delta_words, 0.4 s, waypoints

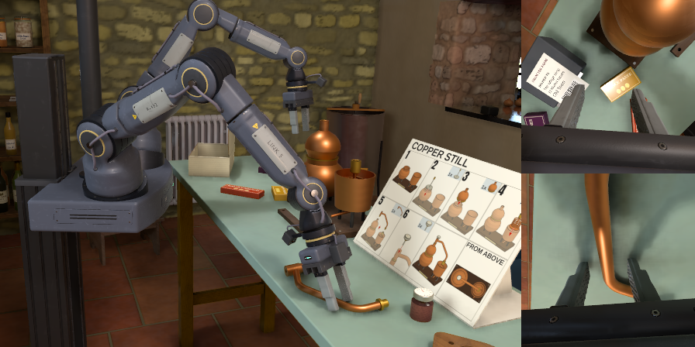R 177 531 961, 32 91 -27, 65 0 76, 44. L 139 318 1678, 12 99 -9, -59 0 -81, 54. Base. Camera 546, 1 27 96, 100 -3 0

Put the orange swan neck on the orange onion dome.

R right 0 tipaway 0 close 44 L right 0 tipaway 0 B500500500
